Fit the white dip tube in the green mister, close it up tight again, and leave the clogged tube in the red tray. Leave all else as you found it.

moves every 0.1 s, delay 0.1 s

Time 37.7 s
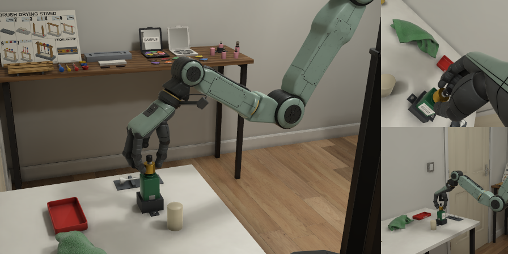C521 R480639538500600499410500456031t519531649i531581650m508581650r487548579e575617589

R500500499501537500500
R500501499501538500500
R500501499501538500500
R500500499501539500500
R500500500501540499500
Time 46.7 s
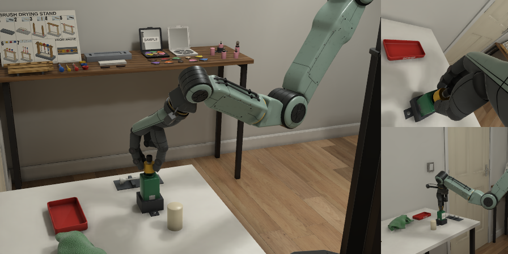C521 R480639538501600500410500543021t520535648i531575650m508576649r487548577e573612574

R500499500499460501500r500500497
R500499501499461500500r500500497
R500499501499462500500r500501497
R500500500499463500500r500501497
R500499500500463500500
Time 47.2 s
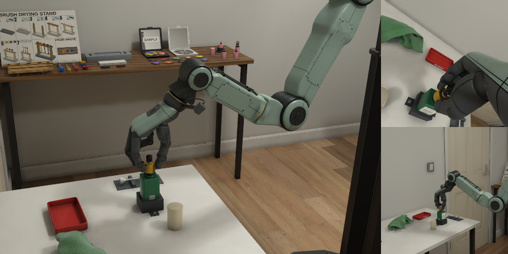C521 R480639538500600500404500470021t520535648i531575650m507576649r487549572e577618586

R499499500500463500500r500501497
R499500500499462499500
R500499500499462499500
R500499500499461499500t500517495r500502498
R499500500499460499500
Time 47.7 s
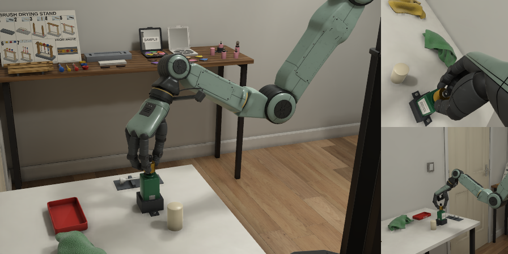C521 R480639538499600501447500415021t520535648i531575650m507575649r487550568e569614591

R499500500500460499500
R500499500500459500500
R500499500500459500500
R500499500500462499500
R500499500500466499500
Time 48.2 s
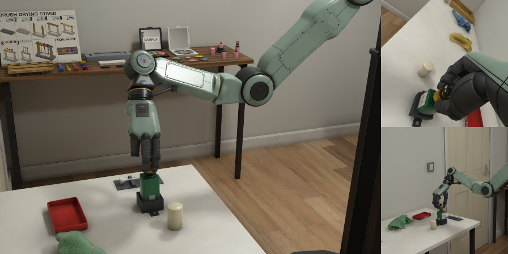C521 R480639538499600500521500402021t520535648i531575650m507575649r487552567e552601590

R500499500500469499500
R500499499501473499500
R500500499501478500500
R500500500500480500500
R500499500500480500500
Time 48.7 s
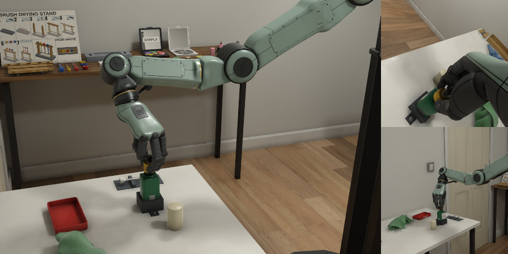C521 R480639538500600500567500425021t520535648i531575650m507575649r487552567e538582584

R500499500500485500500
R500499500500493500500
hold
hold
hold
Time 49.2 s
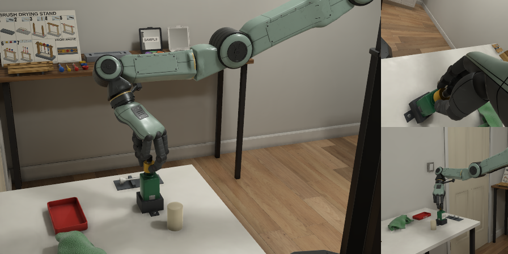C521 R480639538500600500579499439021t519535648i531575650m507575649r487552567e533571580

R500500499500503500500t500508498i499495499m500497499
R500500500500505500500t500499500i500499500m500499500
R501499500500507500500i500501500m500501500
R500500500500511500500
R499501500500517500500t501500500i500501500m500501500
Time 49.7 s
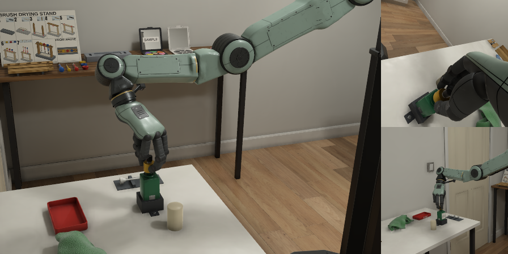C521 R480638538500600500573500432024t519533649i531576650m507577650r487552567e535575581

R500500500500523500500i500501500m500502500
R501500500500526500500t500497500i500503500m500503500
R501500500500528500500
R500501500500532500500
R500501500500534500500t500501500i500502500m500501500r500498505
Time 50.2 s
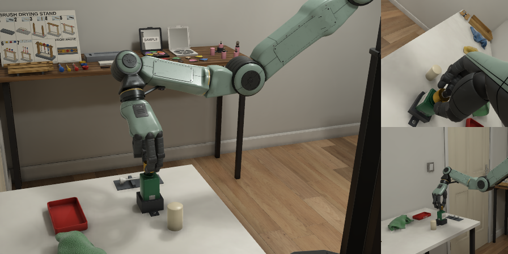C521 R480638538500600500534500406030t519530649i531580651m507580649r487552567e544592587

R501501500500537500500r500496508
R501500500500541500500t500501500m501501500r500497509
R500500500500542500500r500499507
R500500500500541501500
R500500500500539501500r500500503
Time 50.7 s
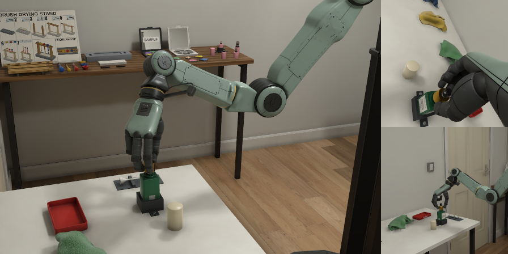C521 R480638538501600500461500408031t519531649i531581651m508581649r487548578e562610591

R500501500500538500500i500500499
R500501500500537500500
R500501499501537500500
R500500499501537500500
R500500499501537500500
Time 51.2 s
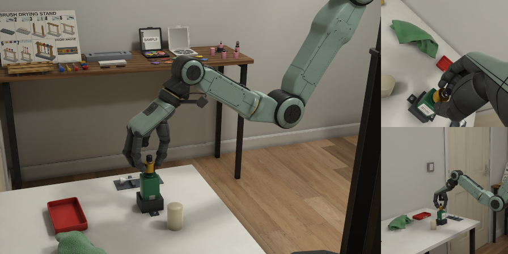C521 R480638538501600499410500457030t519531649i531581650m508581649r487548580e575617589

R500500499501537500500
R500501500501537500500
R500501500501538500500
R500501499502539500500
R500500499502540499500
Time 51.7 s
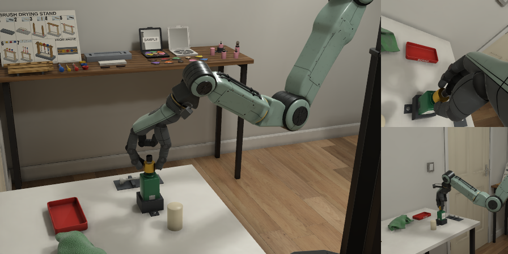C521 R480639538500600498404500527031t519531649i531581650m508581649r487548580e577616580

R500500499501540499500
R500500499501540499500
R500500500501540499500
R500499500501527499500
R500499500501510499500
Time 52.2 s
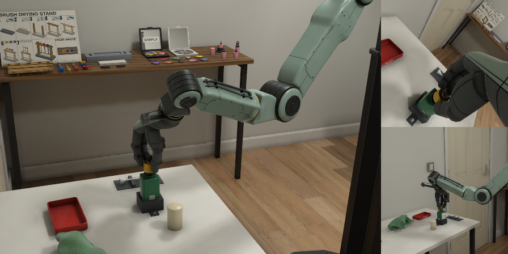C521 R480639538499600499447500585031t519531649i531581650m508581649r487548580e567604567

hold
hold
R500500500500497500500t500501500
R500500500500495500500t500504500i500497500m500496500
R500500500500493500500t500505500i500496500
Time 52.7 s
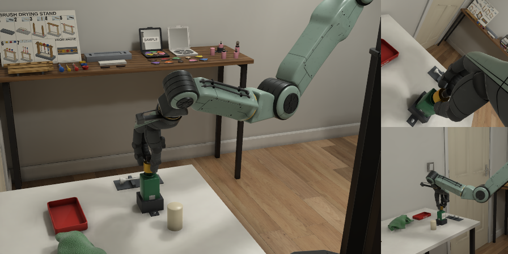C521 R480639538500600500447500585030t519532649i531581650m508581649r487548580e565602565

R500500500500488500500t500505500m500496500
R500500501500477500500t500499500i500496500m500496500
R500500501500466500500i500496500m500501500
R500500501500460500500i500496500m500501500
R500500500500459500500t500507499i499500500m500498500
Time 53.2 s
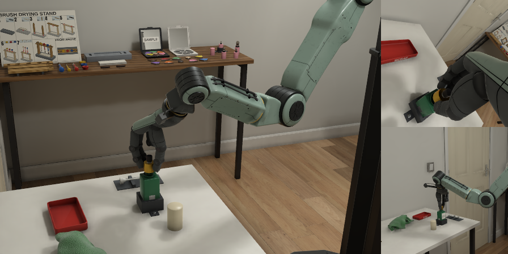C521 R480638538501600500417500556025t520532649i531576650m508577650r487548580e571609571

R500500500500460501500t501514497i499496498m500493498r500500497
R501500500499461501500t501520495i499493498m499491497r500500496
R500500500499461500500i499492498
R499500500499462500500i499491498m500491497r500500497
R499500500499463500500r500500497
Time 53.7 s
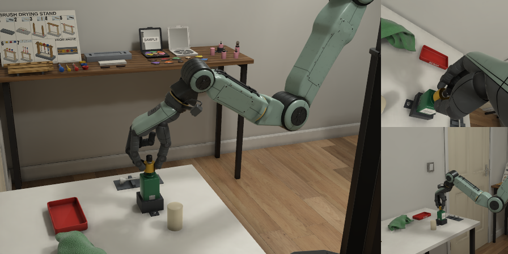C521 R480638538500600501401500484021t520535649i531576650m508575650r487548576e577617584

R500500500499463500500t500518495r500500497
R500500500499463499500r500501497
R500500500499462499500r500501497
R500500500500462500500
R500500500500461500500r500501497
